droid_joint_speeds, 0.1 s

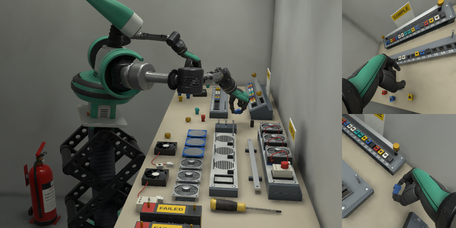R joints 103 53 -102 105 60 -52 76, 586 -145 922, 4 27 -96, 99 -10 1, 15, tips 15 25 124, 15 63 126, 7 45 62, -10 43 56, -22 42 51. L joints 129 69 -112 123 72 -68 59, 498 225 1013, 0 0 -100, -100 0 0, 19, tips 15 -23 124, 15 -71 125, 6 -43 74, -10 -40 66, -21 -39 60. Torso joints 228. Base. Camera -239 -1830 1509, 27 91 -31, 96 -29 -1

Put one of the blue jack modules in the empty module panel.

[-0.22, -0.04, -0.05, -0.05, -0.27, 0.14, 0.15, 1.00, 0.000, 0.000, 0.000, 0.000, 0.000, 0.000, 0.000, 0.000, 0.000, 0.000, 0.000, 0.000, 0.000, 0.000, 0.000, 0.00, 0.00, 0.00, 0.00, 0.00, 0.00, 0.00, 0.80, 0.000, 0.000, 0.000, 0.000, 0.000, 0.000, 0.000, 0.000, 0.000, 0.000, 0.000, 0.000, 0.000, 0.000, 0.000, 0.000, 0.000, 0.000, 0.00]
